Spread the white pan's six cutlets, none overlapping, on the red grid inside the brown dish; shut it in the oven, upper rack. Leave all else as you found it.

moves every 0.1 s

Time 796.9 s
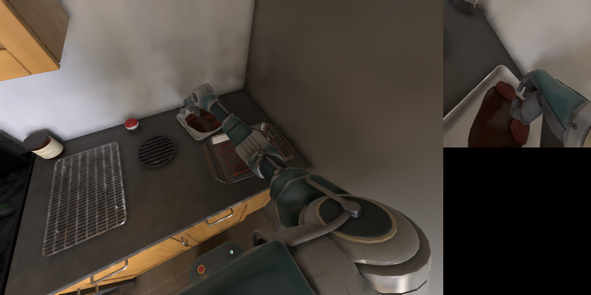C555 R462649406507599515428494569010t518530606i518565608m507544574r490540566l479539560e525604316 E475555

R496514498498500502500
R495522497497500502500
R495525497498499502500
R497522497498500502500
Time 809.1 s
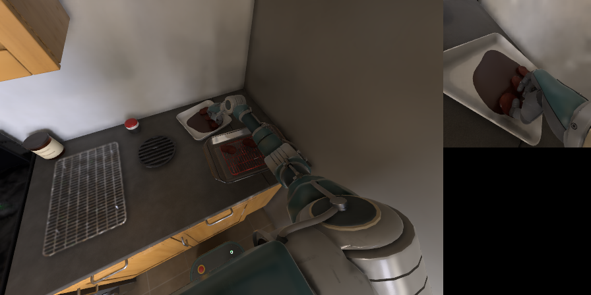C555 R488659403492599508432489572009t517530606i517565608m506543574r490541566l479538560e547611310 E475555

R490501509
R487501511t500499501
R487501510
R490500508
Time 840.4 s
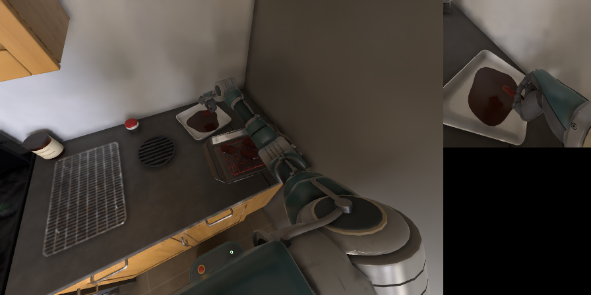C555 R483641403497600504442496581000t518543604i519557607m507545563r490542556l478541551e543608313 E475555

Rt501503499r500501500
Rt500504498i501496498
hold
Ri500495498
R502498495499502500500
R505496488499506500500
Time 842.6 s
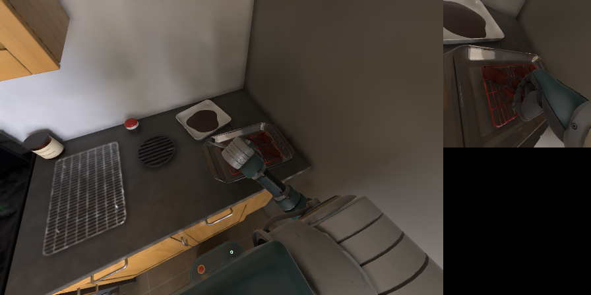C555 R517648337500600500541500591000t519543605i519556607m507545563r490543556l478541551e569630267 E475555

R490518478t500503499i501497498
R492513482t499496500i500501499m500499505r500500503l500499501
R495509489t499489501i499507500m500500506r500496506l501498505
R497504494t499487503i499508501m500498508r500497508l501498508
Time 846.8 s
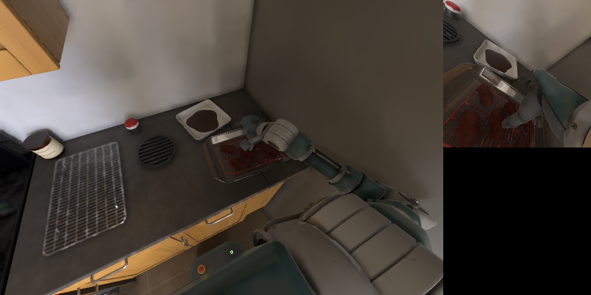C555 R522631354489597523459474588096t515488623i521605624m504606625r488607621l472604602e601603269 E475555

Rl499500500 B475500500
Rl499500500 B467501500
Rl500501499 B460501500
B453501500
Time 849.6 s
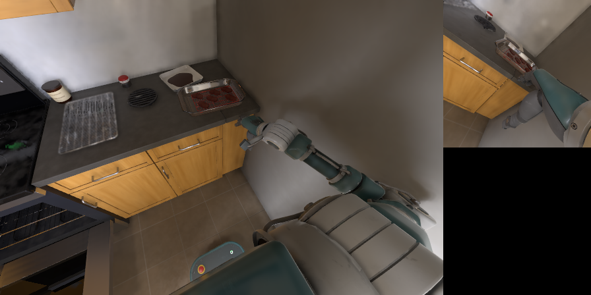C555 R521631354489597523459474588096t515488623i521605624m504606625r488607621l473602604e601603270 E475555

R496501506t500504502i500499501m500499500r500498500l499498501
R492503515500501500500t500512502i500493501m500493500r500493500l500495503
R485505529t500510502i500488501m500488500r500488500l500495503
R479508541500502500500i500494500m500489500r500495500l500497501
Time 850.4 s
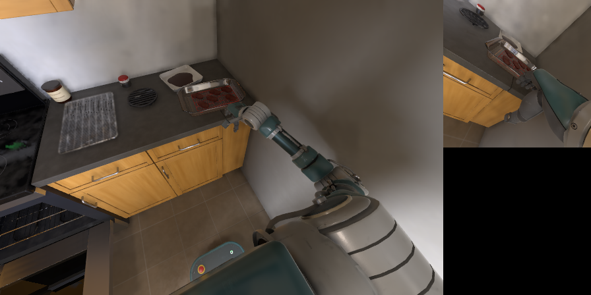C555 R508636382490597524464474590078t515501625i521593626m504595625r488595621l473592608e580612291 E475555

R472510555501502500500t500503500i500498500m500498500
R473510555501503500500t500506500i500497500m500497500
R474510554501503500500t500498499i500501500m500499500
R476512548501503500500t500497499
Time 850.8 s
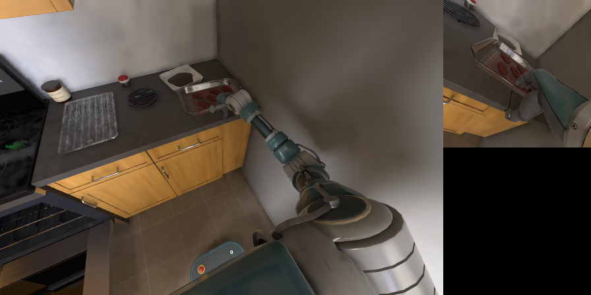C555 R498640402491597524466475591072t515505625i521591626m504593625r488594621l473592608e559612305 E475555

R484517531m500501500
R493522512
R501524498t500499500
R504521492
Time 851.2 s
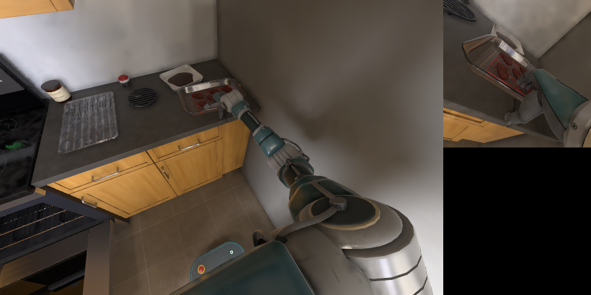C555 R493648413491597524468474591077t515501624i521593626m504593625r488594621l473592608e550612308 E475555

R506513485500499500500
R508505480
R511500476500498500500
R512500474r500498500
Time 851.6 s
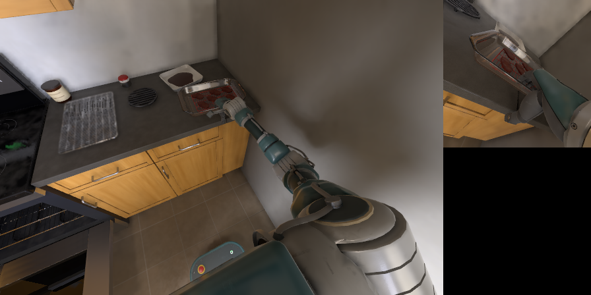C555 R496652407491597524466474590083t515500624i521598625m504598625r488598621l473592608e556615303 E475555

R512500472500498499500i500494500m500494500r500495501l499502499
R512500472r500494501
R512500472500498500500i500493501m500493500
R512500473i500493501m500492500r500493500l499505498
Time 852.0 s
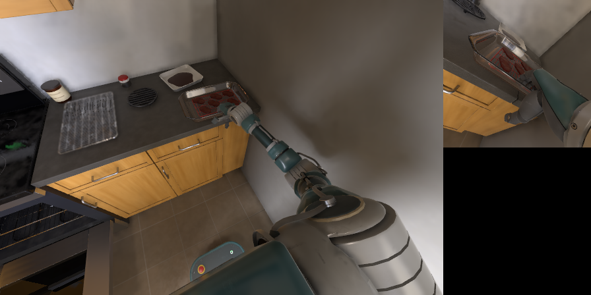C555 R501652398490596525464474589082t515500624i521597624m504597625r487597622l473591609e565617297 E475555

R512500473499498500500i500492501l499505498
R512500473m501492499r500493500l499504499
R512501473499499500500i499493501m501492499
R512501473500499500500i499493501r500494501
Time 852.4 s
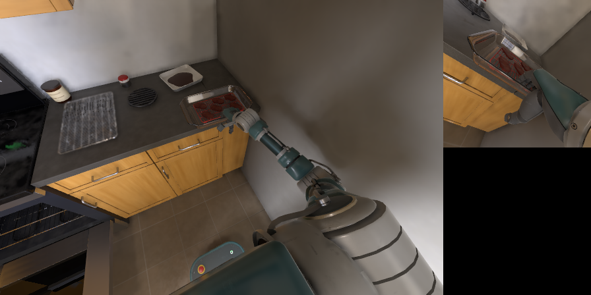C555 R505652389490597524462474589079t515500624i521594625m504594625r487594621l472595607e573617290 E475555

R512501473500498500500m500493500
R512501473
R511501476499499500500r500494500
R509500479499499499500
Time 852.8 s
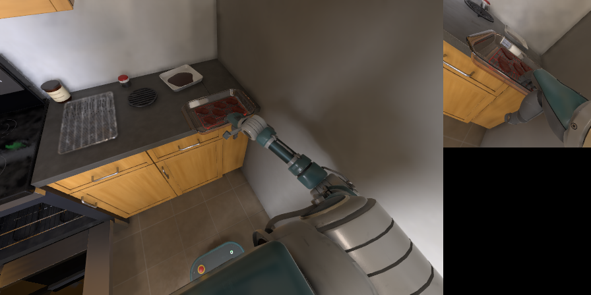C555 R510651380489596524460473588078t515500624i521593625m504593625r487594622l472595607e581616284 E475555

R504493487
R501484494499500500500e508491504
R501474499499503504500
R504472501497507508500i500499500r501499500
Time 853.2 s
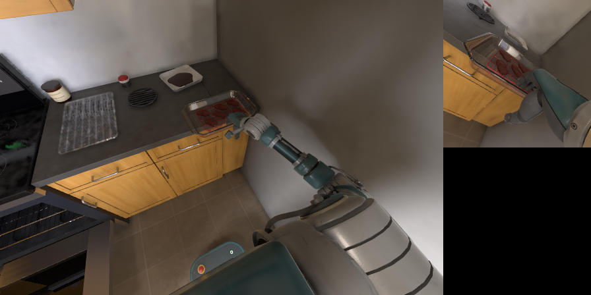C555 R511646378488597523461474588073t515500624i520588626m504588625r487589622l472595607e584613285 E475555

R508477501493513516500i501503500m500503500r500504500
R512484500490519522500i501505499m500505500r500505500
R515490497488523526500m500505500
R515492495488524528500
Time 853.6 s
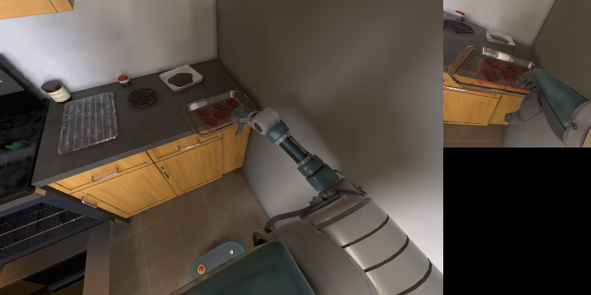C555 R514639378469594517485477596076t515500624i521592625m504591625r488593622l472595607e584616280 E475555

R513495494488524528500i500501500
R511498494488523527500
R508502495488523527500
R507506494488524527500
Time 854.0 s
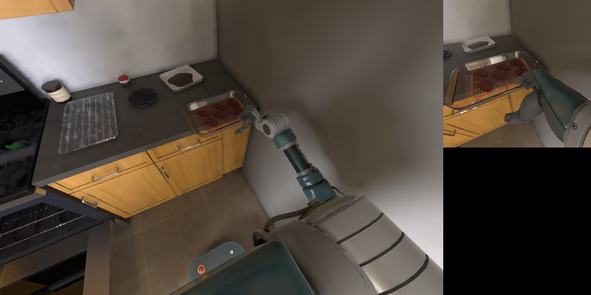C555 R518637376437576518527500596078t515500624i521593625m504593625r488594622l472595607e577624271 E475555

R505508493488524527500
R504509492487523527500
R503510493487523527500
R503511494488523527500
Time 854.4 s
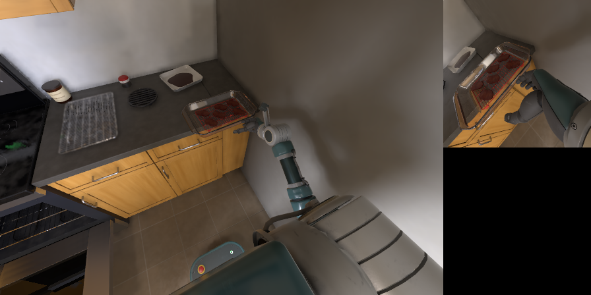C555 R520640374420552530551532580078t515500624i521593625m504593625r488594622l472595607e565633261 E475555

R501511495488523527500
R500511495487523527500e472510486
R498511497487523528500e487504489
R498512499488524528500e498501491
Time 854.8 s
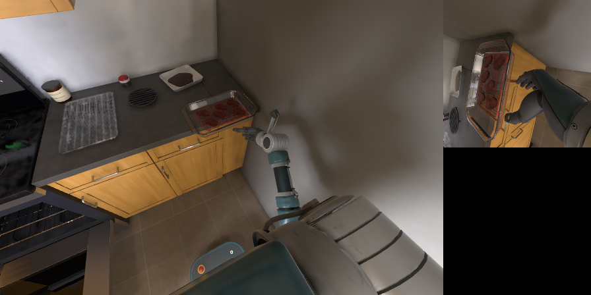C555 R520644374418526550553566553078t515500624i521593625m504593625r488594622l472595607e553637255 E475555

R497512500488524528500e500500494
R495511501487523527500e498501497
R494510503487523527500e496501500
R493511504488523528500e495501502
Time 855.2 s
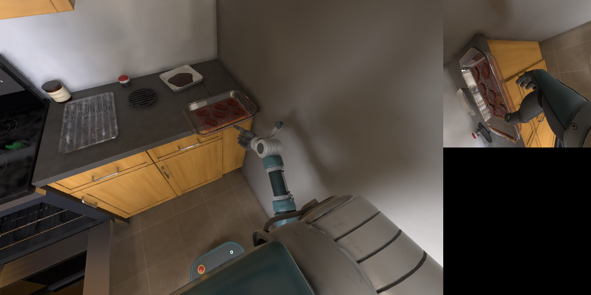C555 R519648376431508572535591523078t515500624i521593625m504593625r488594622l472595607e552637253 E475555

R494510505488523527500e487502501
R494509504489521525500e474504501
R496506503491516519500
R496504501494511513500
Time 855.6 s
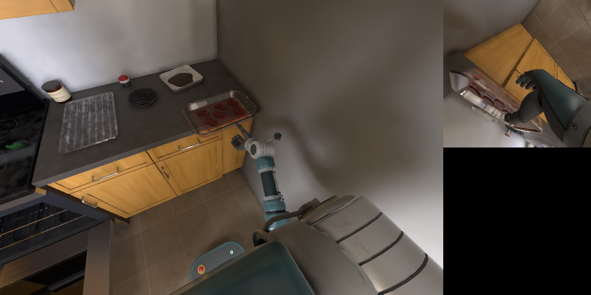C555 R518652378453500588505600502078t515500624i521593625m504593625r488594622l472595607e543638253 E475555

R499502500
hold
R500499499500500500500
hold
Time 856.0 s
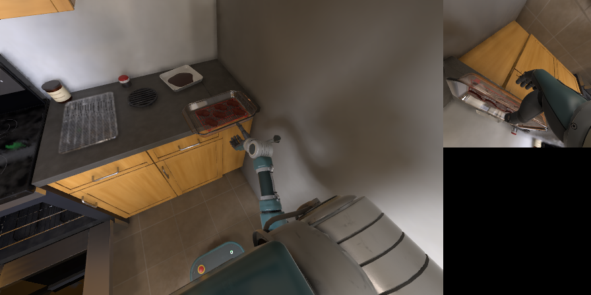C555 R518653379458500591500600500078t515500624i521593625m504593625r488594622l472595607e541639253 E475555

R499499500
R497501506500499500500
R494502513500497500500
R491501519
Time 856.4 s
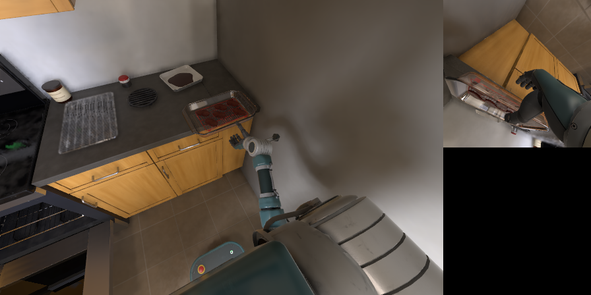C555 R517653381457500590500600499078t515500624i521593625m504593625r488594622l472595607e540639257 E475555

R489500523501498500500
R487500524
R487500523e495496526
R487499523
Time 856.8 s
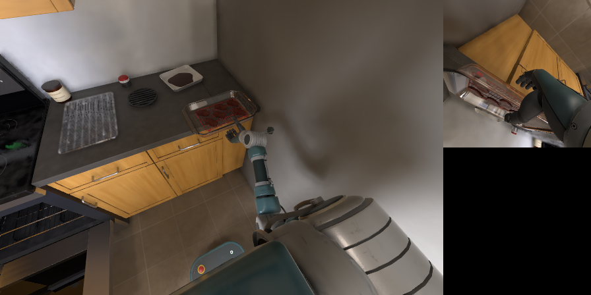C555 R512654391454500589500600500078t515500624i521593625m504593625r488594622l472595607e538637266 E475555

R488499522
R489499520
R491499516
R495499508
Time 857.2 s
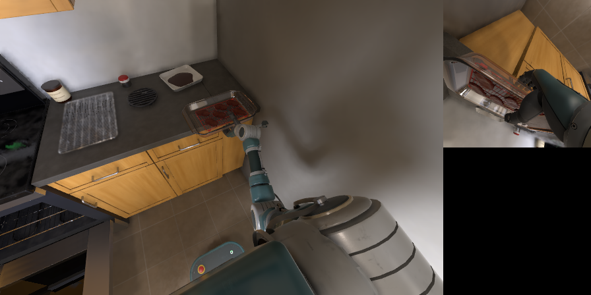C555 R507653400454500589500600500078t515500624i521593625m504593625r488594622l472595607e535635274 E475555

hold
hold
Rt500506500i500494500m500495500r500495500l500498501
hold
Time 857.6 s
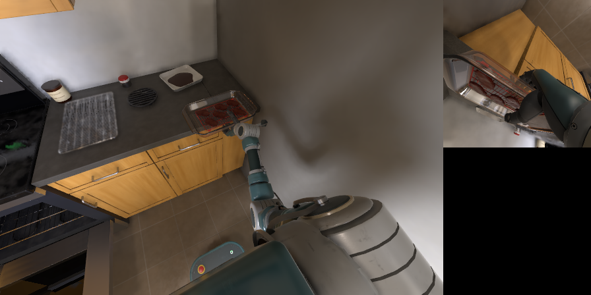C555 R507653401454500589500600500076t515501624i521592625m504592625r488592622l472595607e534635275 E475555

Rt500506500i500494500m500495500r500495500l500498501
Rt500505500i500494500m500495500r500495500l500496501
Rt500505500i500494500m500495500r500495500l500496501
Rt500505500i500494500m500495500r500495500l500495501
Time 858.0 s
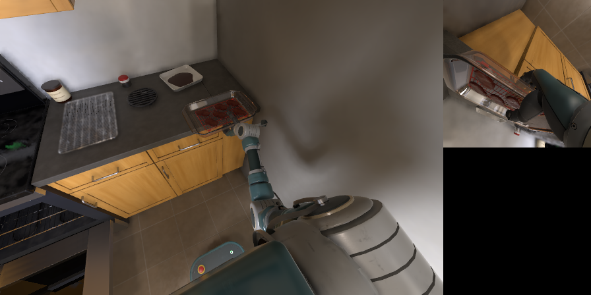C555 R507653401454500589500600500060t515509624i521583625m504585625r488585622l472590609e534635275 E475555

Rt500505500i500495500m500495500r500495500l500493501
Rt500504500i500495500m500495500r500495500l500494500
Rt500504500i499500500m500495500r500495500l500495500
Rt500504500i500501500m499500500r500495500l500496500
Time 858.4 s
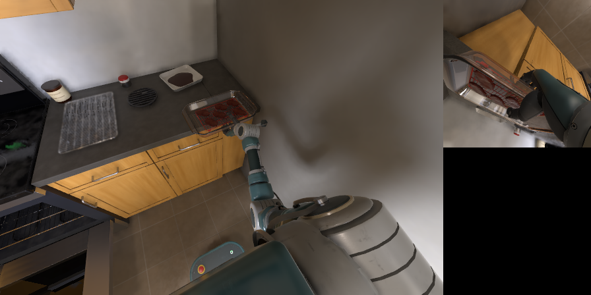C555 R507654401454500589500600500051t515514624i521580625m504580625r488580622l472582609e534635275 E475555

Rt500504500i500501500m500501500r500500499l500495500
R499498499500500500500t500504500m500501500r500501500l500495500
Rt500504500l500499500
Rt500504500l500501500
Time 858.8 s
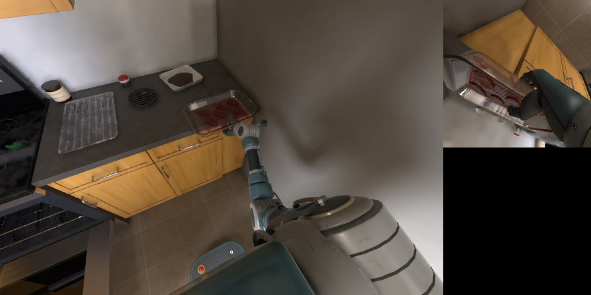C555 R507654401454500589500600500047t515519624i521581625m504581625r487581622l472579609e534635275 E475555

Rt500504500
Rt500503500
Rt500503500
Rt500503500
Rt500503500
Rt500503500
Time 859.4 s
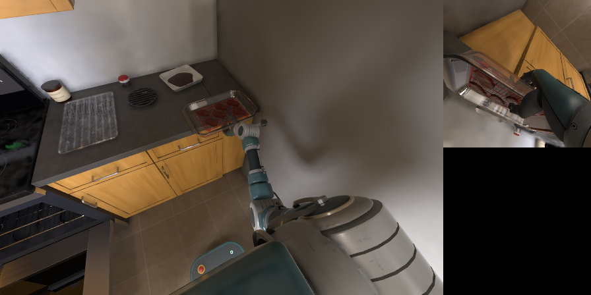C555 R507654401454500589500600500041t515525624i521581625m504581625r487581622l473580609e534635275 E475555

Rt500503500
hold
Rt500503500
hold
Rt500502500
Rt500498500
Rt501512496i500492499m500495499r500498500l500499500
Rt502527490i499484498m500491499r500496499l500498500
